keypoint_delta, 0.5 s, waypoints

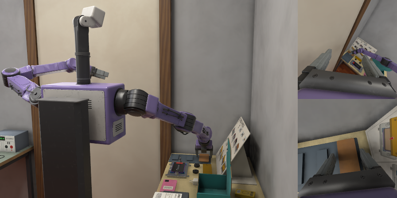R 338 616 1790, 11 82 56, 98 0 -20, 75. L -271 114 1826, 91 32 24, 32 -20 -93, 94. Base. Camera 1446, 0 14 99, 100 1 0

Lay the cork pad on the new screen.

R500479500519501496480501503 L500500500 B500500500
